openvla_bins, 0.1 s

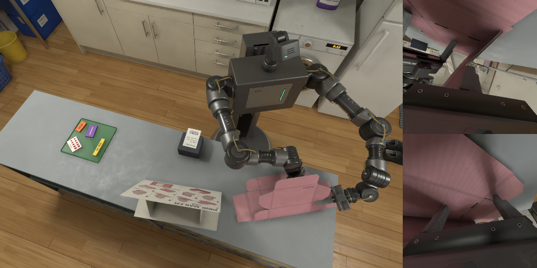R 503 278 1248, 40 69 61, 63 -69 36, 101. L 559 330 1148, -90 33 29, 21 90 -39, 0. Base. Camera 1261, -2 -47 -88

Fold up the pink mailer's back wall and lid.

128 128 128 128 128 128 234 126 127 133 135 140 124 0 128 128 128
